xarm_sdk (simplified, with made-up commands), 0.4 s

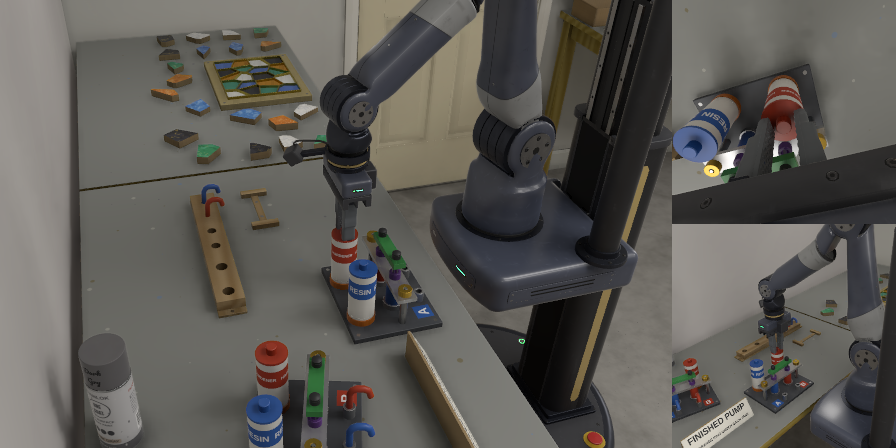R 388 59 126, 0 0 -100, -1 -100 0, 23. Base. Camera 702 975 808, -25 -78 -57, -96 30 2
arm.set_servo_cartesian([388.3, 59.5, 125.8, 179.8, 0.2, -0.4])
arm.set_gripper_position(179)
base.move(0.0, 0.0, 0.0)

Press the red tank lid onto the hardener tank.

arm.set_servo_cartesian([388.7, 59.4, 136.3, 179.8, 0.2, -0.4])
arm.set_gripper_position(177)
